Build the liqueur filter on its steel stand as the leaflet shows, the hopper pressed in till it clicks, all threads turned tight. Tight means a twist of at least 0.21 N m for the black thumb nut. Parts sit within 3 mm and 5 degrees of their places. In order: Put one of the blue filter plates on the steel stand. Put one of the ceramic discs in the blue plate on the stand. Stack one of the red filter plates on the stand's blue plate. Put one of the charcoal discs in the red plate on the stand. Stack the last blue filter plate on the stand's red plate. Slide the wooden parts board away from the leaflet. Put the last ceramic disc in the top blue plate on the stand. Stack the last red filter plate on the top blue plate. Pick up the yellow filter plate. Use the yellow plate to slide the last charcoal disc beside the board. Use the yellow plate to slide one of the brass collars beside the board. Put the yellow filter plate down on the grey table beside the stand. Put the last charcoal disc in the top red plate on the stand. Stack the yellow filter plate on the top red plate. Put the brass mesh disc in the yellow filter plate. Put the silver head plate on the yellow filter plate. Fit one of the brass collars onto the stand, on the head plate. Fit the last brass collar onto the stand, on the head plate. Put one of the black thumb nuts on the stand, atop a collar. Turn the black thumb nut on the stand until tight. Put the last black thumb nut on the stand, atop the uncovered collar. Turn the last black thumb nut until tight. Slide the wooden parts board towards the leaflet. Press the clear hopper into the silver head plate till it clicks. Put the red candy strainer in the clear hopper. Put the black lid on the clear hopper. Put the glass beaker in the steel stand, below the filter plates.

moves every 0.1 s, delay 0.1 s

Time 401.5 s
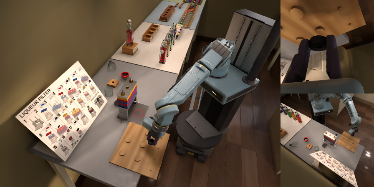C545 R516690360480596478574500433027e582612423

R486476546e497467523
R485477546
R484477547
R485478547
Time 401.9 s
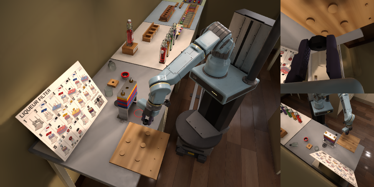C545 R508678383480596478574500433027e580597433

R485478547
R485478546
R484480546
R484480547
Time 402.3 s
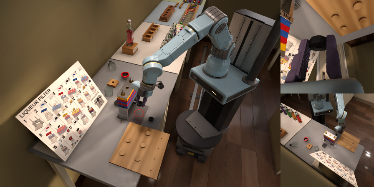C545 R502669403480596478574500433027e577586446

R484480547
R484479547e496486524
R484480547
R484481545
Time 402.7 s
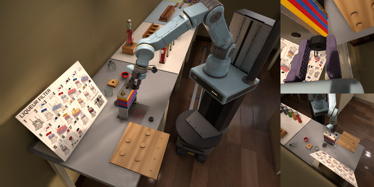C545 R495661421480596478574500433027e575578458

R487485537
R491489527
R496495513
R498498504
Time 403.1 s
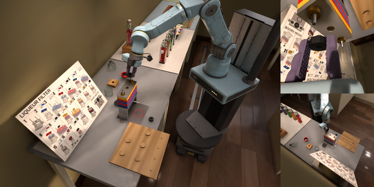C545 R489654438480596478574500433027e573575467

hold
hold
R503505502
R505510505
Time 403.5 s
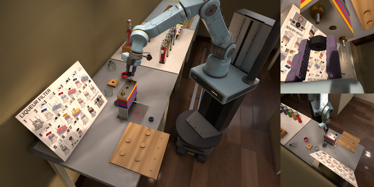C545 R489654438480596478574500433027e572575467

R505511505499498500500
R503511504499495500500
R501509503500490500500
R501506501500486500500
